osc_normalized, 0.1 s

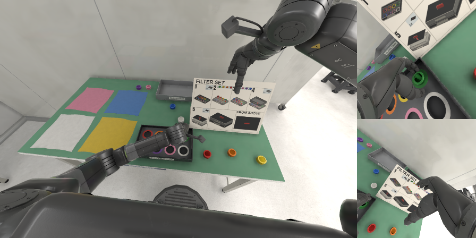R 449 -148 390, 0 0 -100, 100 0 0, 96, tips 15 -12 123, 21 106 124, 4 106 125, -13 107 122, -28 104 102. L 406 13 32, 0 1 -100, -99 14 0, 53, tips 15 -13 125, 24 -80 125, 6 -83 125, -10 -40 66, -21 -39 59. Base. Head 6 52. Camera 67 7 633, 61 6 -79, 10 -99 0

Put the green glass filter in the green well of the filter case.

[0.000, 0.000, 0.000, 0.000, 0.000, 0.000, -1.00, 0.000, 0.000, 0.000, 0.000, 0.000, 0.000, 0.000, 0.000, 0.000, 0.000, 0.000, 0.000, 0.000, 0.000, 0.000, 0.002, 0.000, -0.001, 0.000, 0.000, 0.000, -0.20, 0.000, 0.000, 0.000, 0.000, 0.000, 0.000, 0.000, 0.000, 0.000, 0.000, 0.000, 0.000, 0.000, 0.000, 0.000, 0.000, 0.000, 0.000, 0.000, 0.000]
